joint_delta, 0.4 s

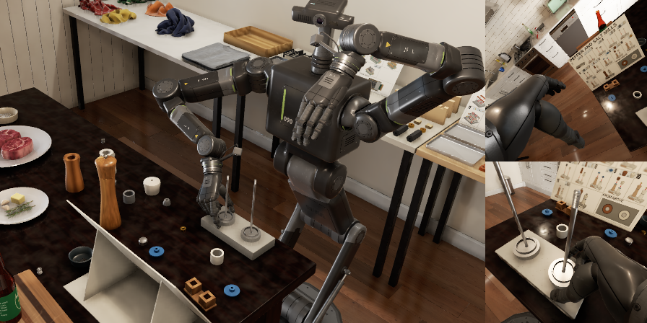R joints 66 47 -95 125 32 -43 89, 360 -21 46, -15 48 -86, 95 30 0, 49, tips 16 2 125, 15 89 125, 6 44 69, -10 41 61, -22 40 55. L joints -4 136 37 100 121 -73 35, 398 278 491, 0 0 -100, -100 0 0, 96, tips 15 12 123, 21 -106 124, 4 -106 125, -13 -107 122, -28 -104 102. Torso joints 378. Base. Camera 1318 893 1056, -64 -57 -52, -69 72 7

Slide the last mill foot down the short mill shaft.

R528524504517541501481488t500510500i501489500m500500503r500499503l502499502 B500500500
